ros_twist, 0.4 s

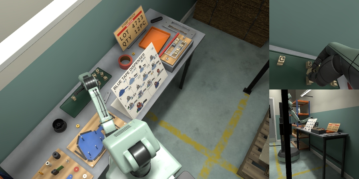R 746 -159 925, 3 -2 -100, 97 -23 3, 3, tips 20 40 148, 21 72 150, 8 53 77, -13 50 69. Base. Camera -93 104 2296, 39 -31 -87, -65 -76 -2

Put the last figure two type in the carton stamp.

twist: {linear: {x: -0.009, y: 0.107, z: -0.001}, angular: {x: -0.01, y: -0.02, z: 1.25}}
gripper: {position: 0.000}
thumb: {thumb_x: 0.000, thumb_y: 0.000, thumb_z: 0.000}
index: {index_x: 0.000, index_y: 0.000, index_z: 0.000}
middle: {middle_x: 0.000, middle_y: 0.000, middle_z: 0.000}
ring: {ring_x: 0.000, ring_y: 0.005, ring_z: -0.004}
cmd_vel: {linear: {x: 0.000, y: 0.000}, angular: {z: 0.000}}
